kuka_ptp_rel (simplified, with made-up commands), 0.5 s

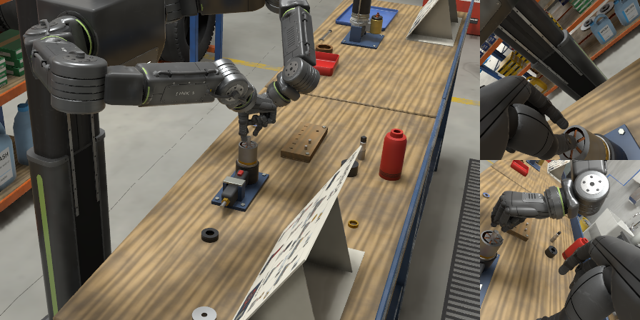R joints 102 43 -106 108 116 -37 -24, 473 -25 249, -2 17 -99, 22 96 16, 38, tips 12 4 105, 12 73 105, 5 37 62, -8 34 55, -18 33 50. L joints 102 38 -123 100 137 -78 -119, 378 145 148, -9 -5 -100, 95 29 -10, 2, tips 12 -29 105, 13 -51 106, 5 -36 58, -8 -35 51, -18 -34 46. Torso joints 789. Base. Camera 1070 -1224 920, -41 77 -49, 87 48 4

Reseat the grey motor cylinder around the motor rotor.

R: GRIP(37.8)
L: PTP_REL {A1 0.05, A2 0.17, A3 0.34, A4 0.14, A5 -0.03, A6 -0.28, A7 0.27}
L: GRIP(2.9)
L: SET_thumb({thumb_x 0.0, thumb_y -1.0, thumb_z -1.1})
L: SET_index({index_x 0.5, index_y 2.6, index_z -1.4})
L: SET_middle({middle_x 0.0, middle_y -0.7, middle_z 2.3})
L: SET_ring({ring_x 0.0, ring_y 0.1, ring_z 2.7})
L: SET_little({little_x 0.9, little_y 1.0, little_z 1.7})
